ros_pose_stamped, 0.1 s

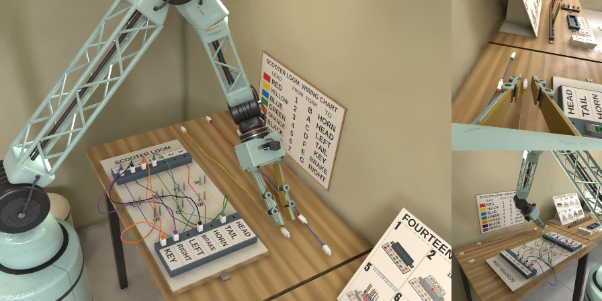R 432 -583 65, -38 -56 -73, -82 57 0, 27. Camera -566 -784 1029, 75 30 -59, 39 -92 4
pose: {position: {x: 0.4318, y: -0.5828, z: 0.0648}, orientation: {x: 0.432, y: -0.825, z: 0.171, w: 0.322}}
gripper: {position: 0.0269}

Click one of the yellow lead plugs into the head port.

pose: {position: {x: 0.4327, y: -0.5836, z: 0.0503}, orientation: {x: 0.423, y: -0.813, z: 0.183, w: 0.355}}
